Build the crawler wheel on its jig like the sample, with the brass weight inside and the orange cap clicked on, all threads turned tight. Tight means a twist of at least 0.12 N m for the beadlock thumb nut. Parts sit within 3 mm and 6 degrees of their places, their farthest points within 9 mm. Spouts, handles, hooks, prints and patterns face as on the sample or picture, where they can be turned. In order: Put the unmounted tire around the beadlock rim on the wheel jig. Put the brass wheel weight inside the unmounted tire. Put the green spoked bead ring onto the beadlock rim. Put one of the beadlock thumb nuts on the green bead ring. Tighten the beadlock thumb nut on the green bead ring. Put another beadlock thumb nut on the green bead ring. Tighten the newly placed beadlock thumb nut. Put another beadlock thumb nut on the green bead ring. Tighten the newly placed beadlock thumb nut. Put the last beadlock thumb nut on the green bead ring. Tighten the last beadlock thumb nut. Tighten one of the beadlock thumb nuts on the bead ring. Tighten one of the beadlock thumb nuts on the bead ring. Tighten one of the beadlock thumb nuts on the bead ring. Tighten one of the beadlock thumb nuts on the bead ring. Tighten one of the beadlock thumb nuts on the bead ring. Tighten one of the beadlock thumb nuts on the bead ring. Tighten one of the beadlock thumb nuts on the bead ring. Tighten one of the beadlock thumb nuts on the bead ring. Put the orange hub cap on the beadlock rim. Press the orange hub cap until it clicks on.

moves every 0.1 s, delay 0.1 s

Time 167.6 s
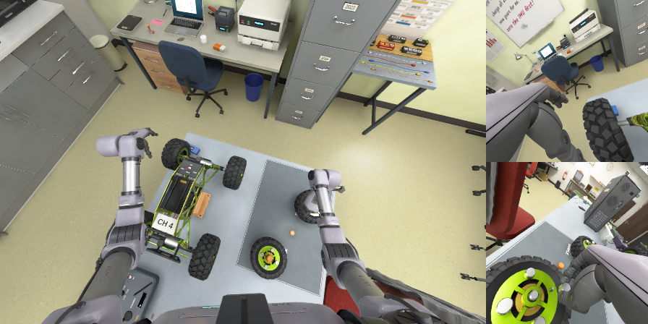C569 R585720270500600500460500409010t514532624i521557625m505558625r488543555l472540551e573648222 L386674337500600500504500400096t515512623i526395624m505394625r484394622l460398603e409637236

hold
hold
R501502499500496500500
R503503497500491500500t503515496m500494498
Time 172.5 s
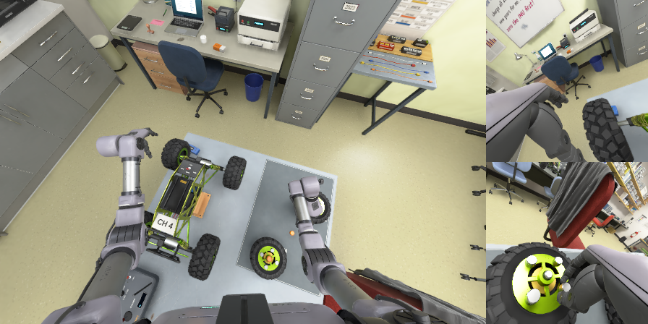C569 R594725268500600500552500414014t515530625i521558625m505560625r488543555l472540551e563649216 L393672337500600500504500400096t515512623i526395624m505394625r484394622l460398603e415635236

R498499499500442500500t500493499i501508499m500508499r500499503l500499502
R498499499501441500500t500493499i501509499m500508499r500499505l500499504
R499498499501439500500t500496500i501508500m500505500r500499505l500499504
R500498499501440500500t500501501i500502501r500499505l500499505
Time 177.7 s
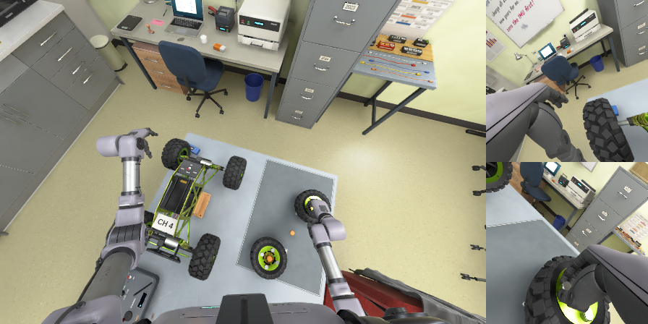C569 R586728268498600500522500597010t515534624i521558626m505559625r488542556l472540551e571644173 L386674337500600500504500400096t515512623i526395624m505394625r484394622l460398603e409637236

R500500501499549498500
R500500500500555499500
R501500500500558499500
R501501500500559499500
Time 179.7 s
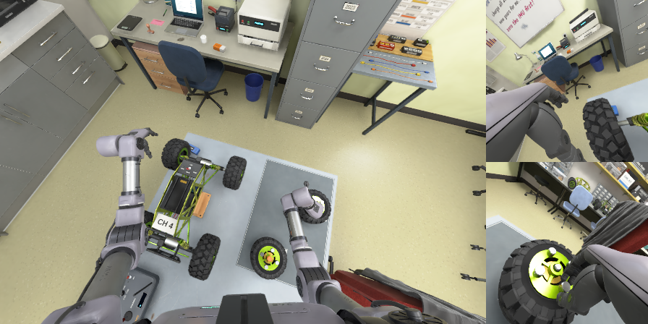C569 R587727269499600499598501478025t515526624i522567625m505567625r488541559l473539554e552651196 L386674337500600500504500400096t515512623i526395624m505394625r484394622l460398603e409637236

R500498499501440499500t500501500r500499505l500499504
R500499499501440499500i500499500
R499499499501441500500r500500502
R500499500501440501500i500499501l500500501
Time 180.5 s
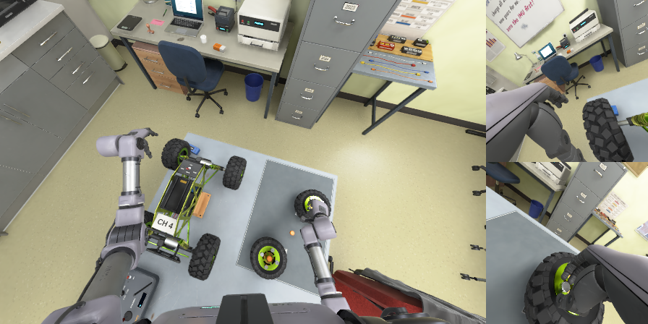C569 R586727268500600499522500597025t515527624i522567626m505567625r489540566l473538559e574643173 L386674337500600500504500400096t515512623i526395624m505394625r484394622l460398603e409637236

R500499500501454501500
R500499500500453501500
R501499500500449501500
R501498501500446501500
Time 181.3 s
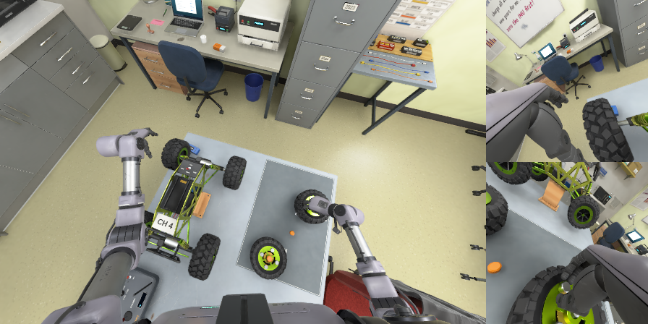C569 R593725267501600501406500534025t515527624i522567626m505567626r489540566l473538560e603637195 L393672337500600500504500400096t515512623i526395624m505394625r484394622l460398603e415635236

R501500501499441501500
R501500501500441500500
R500501501500440500500
R500501501499440499500t500502501i500495500m500496500
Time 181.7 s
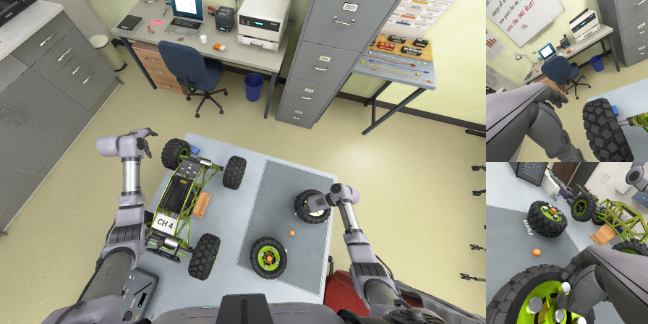C569 R587727268500600502411501454024t515527624i522567626m505567626r489540566l473538560e586645215 L386674337500600500504500400096t515512623i526395624m505394625r484394622l460398603e409637236

R500501502499441499500t500503501i499494500m500495500
R499501501499448499500t500504501i499494500m500495500
R499501500499463499500t500506500i499493500m500494500
R500501500499477499500t500507500i500498500m500494500
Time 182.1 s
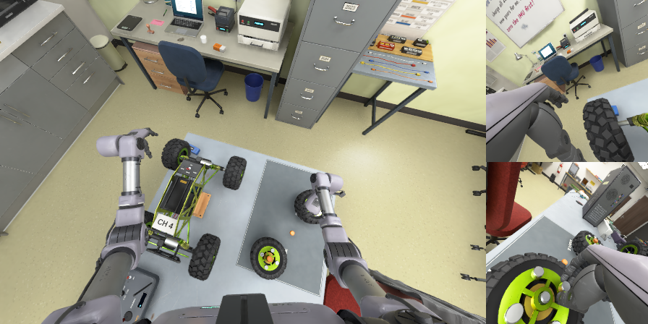C569 R587727268499600501466500406016t515531625i522561626m505561626r489540566l473538560e571648223 L386674337500600500504500400096t515512623i526395624m505394625r484394622l460398603e409637236

Rt500502499m500494500
Rt500504499i500495499m500499499
Rt500510497i499491498m500496498r500501499l500500499
Rt501515496i499489497m500494497r500500497l500500497
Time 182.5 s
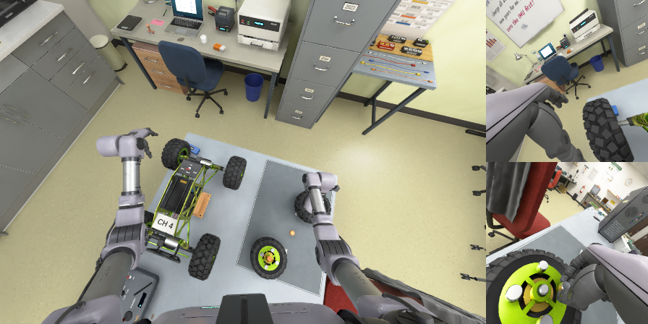C569 R587728268500600500479500402012t515532625i522559626m505558626r489540566l473538560e569648224 L386674337500600500504500400096t515512623i526395624m505394625r484394622l460398603e409637236

Rt501515495i499491497m500494497
Rr500500497
R500500501r500500497l500500498
Rl500500498
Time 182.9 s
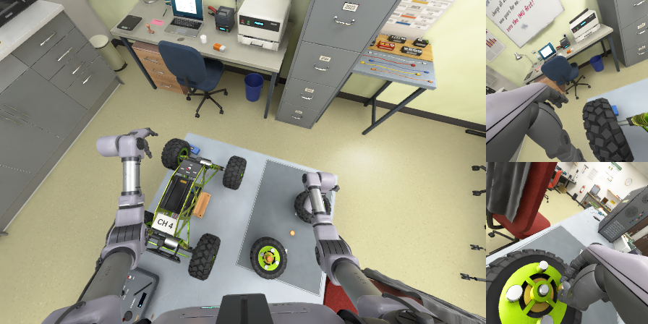C569 R587728268500600500479500402010t515533625i521558626m505558625r489540562l473538557e569648224 L386674337500600500504500400096t515512623i526395624m505394625r484394622l460398603e409637236

Ri499491497m500494497r500500497l500500498
Rr500501497l500500498
Rt501515495i499490496m500493497l500501498
R500500501500501500500r500501498l500501498
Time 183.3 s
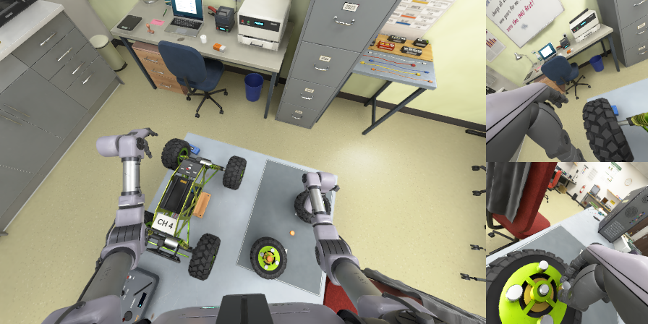C569 R587728269500600500479500402010t515533624i521559626m505558625r488541558l473538554e569648224 L386674337500600500504500400096t515512623i526395624m505394625r484394622l460398603e409637236

R500500501500508500500r500501498l500501498
R499500501500518500500t502516495
R500500500501534500500i499489496r500501499l500501499
R499500500501549500500t502517494i499488496m500492496r500501499l500501499
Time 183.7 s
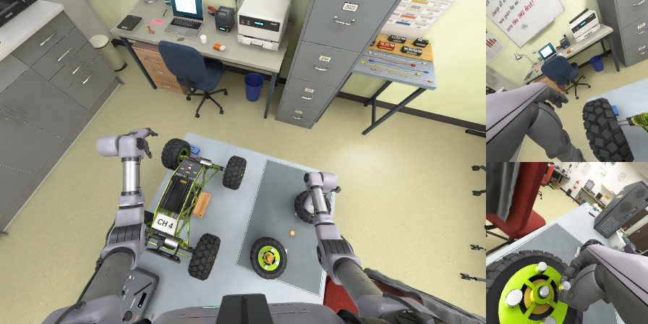C569 R587728269500600500463500407010t515534624i521559626m505558625r488542556l473539552e574647223 L386674337500600500504500400096t515512623i526395624m505394625r484394622l460398603e409637236

R500500500500558501500t502518494
R499500500500559501500r500501500l500501499
R499500500500559501500
R499500500501559501500
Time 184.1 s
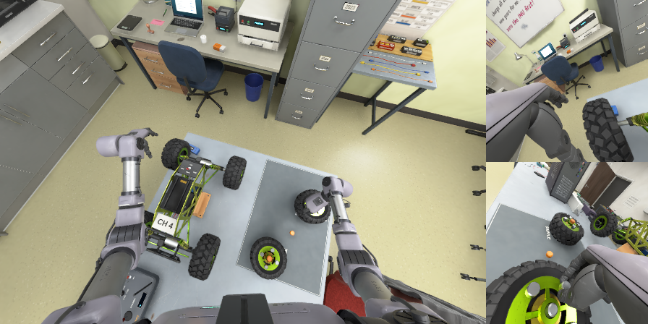C569 R593726268501600500408501462009t515534624i521558626m505558625r488543556l472540551e596642210 L393672337500600500504500400096t515512623i526395624m505394625r484394622l460398603e415635236

R499500500501559501500
R499500500501559500500
R499500500501558500500
R499501500501558500500
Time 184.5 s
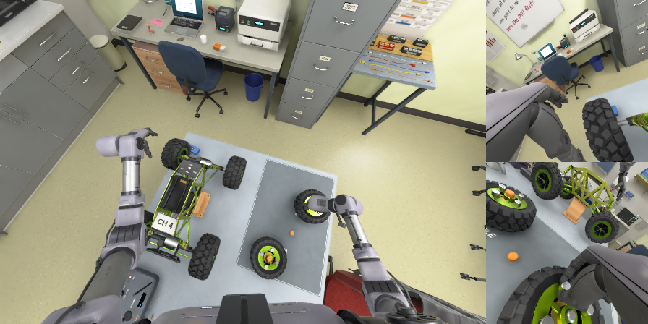C569 R593726268500600499410501543009t515533625i521558626m505558625r488543556l472540551e603637190 L393672337500600500504500400096t515512623i526395624m505394625r484394622l460398603e415635236

R499501500501556500500
R499501500501554499500
R499501501501550499500
R499500501501547499500
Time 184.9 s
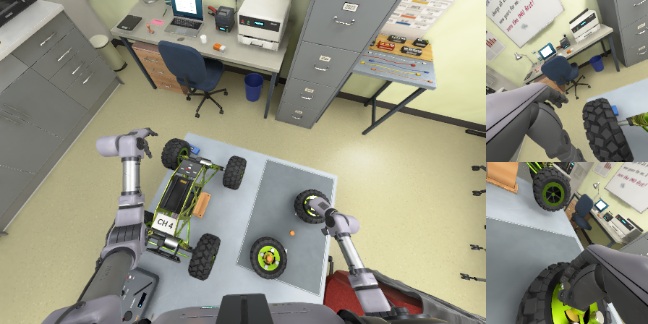C569 R587728268499600499465501594009t515533625i521558626m505558625r488543556l472540551e585640176 L386674337500600500504500400096t515512623i526395624m505394625r484394622l460398603e409637236

R499500501501544499500
R499500501500543499500
R499500501500544498500
R499501501500545498500
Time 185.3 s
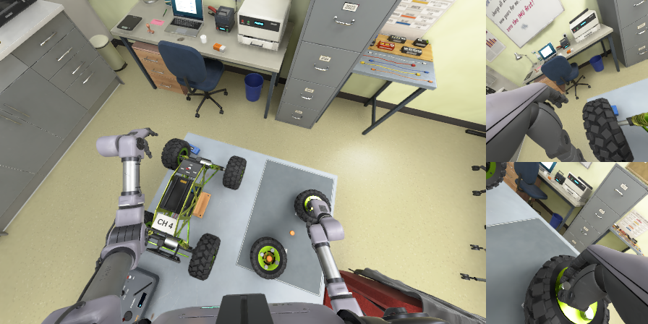C569 R587728269498600500526501597009t514533624i521558626m505558625r488543556l472540551e570644174 L386674337500600500504500400096t515512623i526395624m505394625r484394622l460398603e409637236

R499501501500552498500
R499500501499557499500
R499500501499558499500
R500501501499560499500
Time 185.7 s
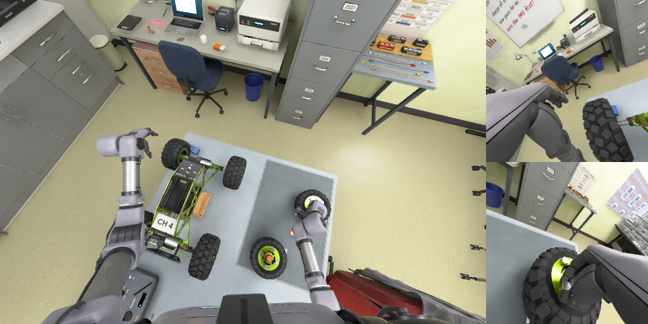C569 R593726268498600500584501554009t514534624i521558626m505558625r488543556l472540551e562647182 L393672337500600500504500400096t515512623i526395624m505394625r484394622l460398603e415635236

R500500501499560499500
R499500501499560499500
R499500501498559499500
R499500501498559500500
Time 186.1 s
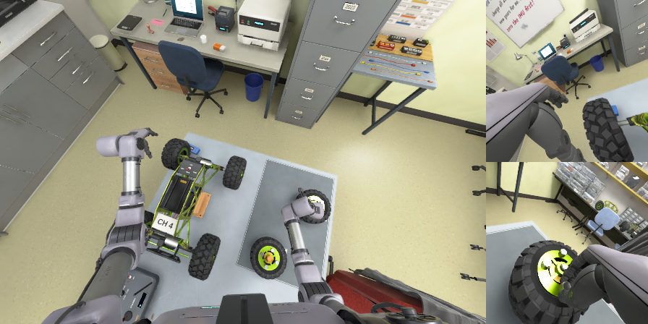C569 R587728269499600502597501474009t514534624i521558626m505558625r488543556l472540551e552652201 L386674337500600500504500400096t515512623i526395624m505394625r484394622l460398603e409637236

R500500501498559500500
R499500501498553500500t503511497i499493498m500495498
R499500501498541500500t501502500i500499500m500499500
R499499501499522501500t500499500i500501500m500501500
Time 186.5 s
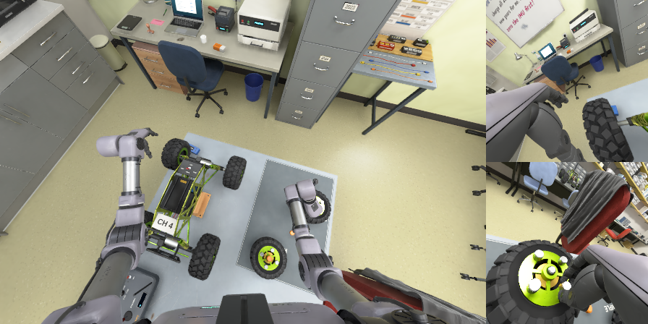C569 R593726268500600501551501414010t514534624i521559626m505559625r488543556l472540551e563649217 L393672337500600500504500400096t515512623i526395624m505394625r484394622l460398603e415635236

R499499501499500501500
R499499501499480500500i500499499m500499499
R499499500500461500500
R499498500500447500500t500497500i500501499m500501499
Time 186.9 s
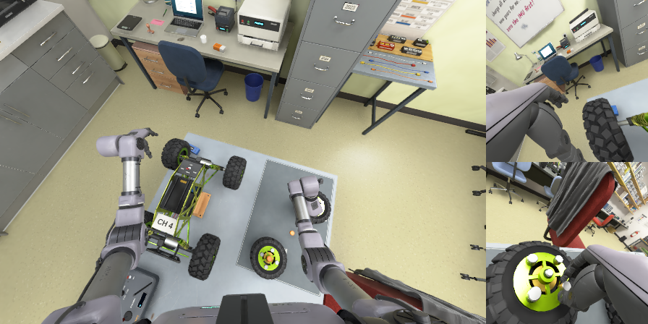C569 R593726268500600500557500418013t514532625i522561626m505561625r488543556l472540551e561649213 L393672337500600500504500400096t515512623i526395624m505394625r484394622l460398603e415635236

R499498500500441500500t500494500i501506499m500506499r500499502l500499502
R499498501500441499500t501493500i501509499m500508500r500498506l500499504
R499498500501442499500t501496500i501507500m500507500r500497507l500499504
R499498499501440499500t501499500i500502500m500502501r500498506l500499505
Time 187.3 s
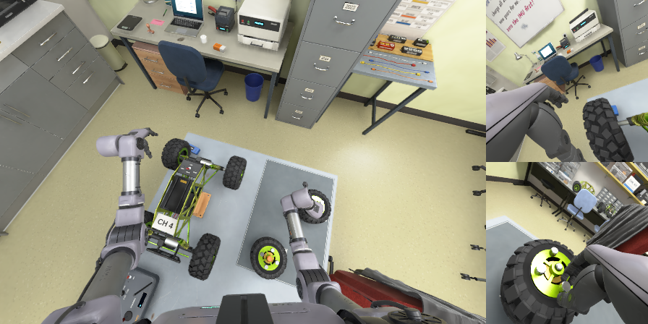C569 R587727270499600500599501485025t514527625i522566625m505567625r488541560l472539553e552651194 L386674337500600500504500400096t515512623i526395624m505394625r484394622l460398603e409637236

R500498499501441500500r500499504l500499504
R500499499501441500500m500498500r500500503l500499504
R500499498501442500500i500499500
R500500498501443500500l500499502
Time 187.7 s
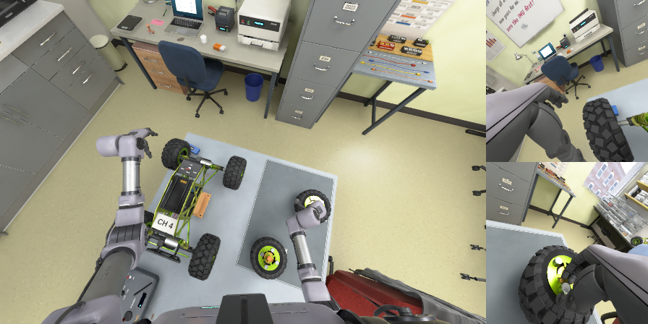C569 R586727269500600500578500562026t515527624i522568625m505567625r489540565l473538558e560647177 L386674337500600500504500400096t515512623i526395624m505394625r484394622l460398603e409637236

R501500499501447500500
R501499500501452501500
R501499499500454501500
R501500499500454500500
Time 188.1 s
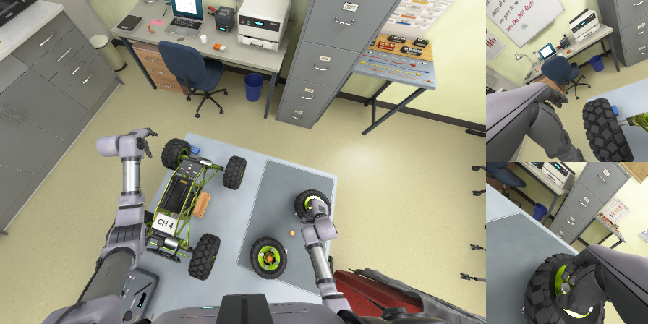C569 R586726269500600500517500599025t515527624i522567625m505567625r489540566l473537560e575642173 L386674337500600500504500400096t515512623i526395624m505394625r484394622l460398603e409637236

R501501499500455500500
R500500500499452501500
R501499500499449501500
R501499500499446502500
